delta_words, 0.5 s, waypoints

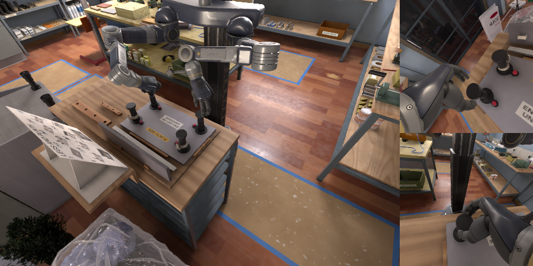R -287 600 856, -17 90 41, 92 -1 40, 41, tips 15 18 124, 24 74 125, 6 75 125, -10 43 56, -22 42 51. L -19 575 658, 0 100 0, -48 0 88, 59, tips 15 -10 125, 24 -83 126, 6 -84 125, -10 -41 66, -21 -40 59. Base. Camera 1605, -3 75 67, 100 4 0

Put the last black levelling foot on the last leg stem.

R down 4 tipaway 0 close 15t501515497i499493499m500492498r500500500l500500500 L right 0 open 1t500500500i500500500m500500500r500500500l500500500 B500500500
